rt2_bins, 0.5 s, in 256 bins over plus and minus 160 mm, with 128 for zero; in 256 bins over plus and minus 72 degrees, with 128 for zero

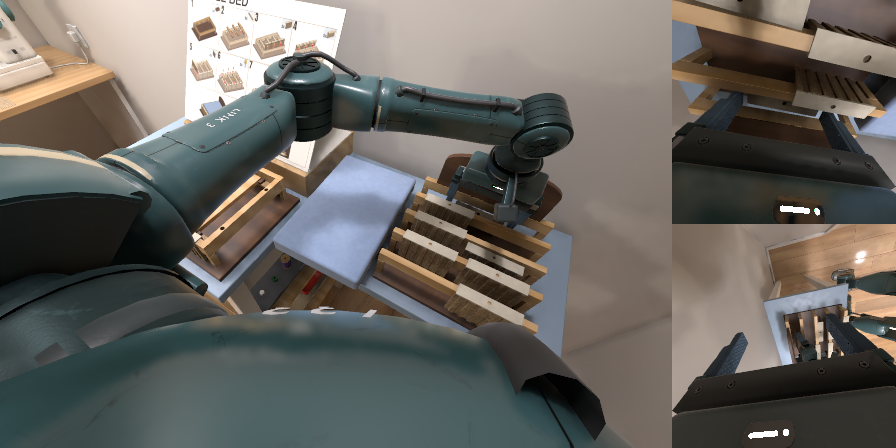R 548 -258 350, 0 0 -100, -100 0 0, 110. L 532 -22 78, 24 -1 -97, 5 100 0, 107. Base. Head 31 52. Camera 94 39 465, 53 32 -78, 52 -85 0

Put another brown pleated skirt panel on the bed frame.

0 128 128 128 128 128 128 0 128 128 128 128 128 128 128 128 128 128 128 128
